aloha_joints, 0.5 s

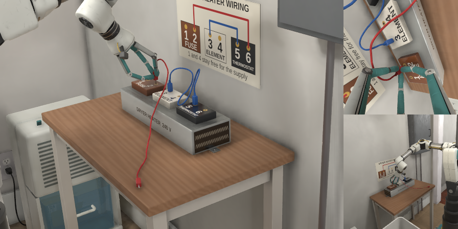R joints 104 -2 -117 83 -116 64 156, 638 147 133, 62 0 -78, -41 85 -32, 7, tips 0 -12 199, 5 3 198, -10 6 199. Torso joints 366. Camera -251 -1286 719, 51 77 -40, 82 -57 -6
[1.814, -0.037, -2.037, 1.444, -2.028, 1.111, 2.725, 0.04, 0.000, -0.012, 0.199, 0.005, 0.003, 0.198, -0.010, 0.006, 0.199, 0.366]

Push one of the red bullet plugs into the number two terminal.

[1.801, -0.041, -2.042, 1.438, -2.040, 1.106, 2.730, 0.00, -0.001, -0.002, 0.195, 0.004, 0.002, 0.198, 0.001, -0.005, 0.194, 0.366]
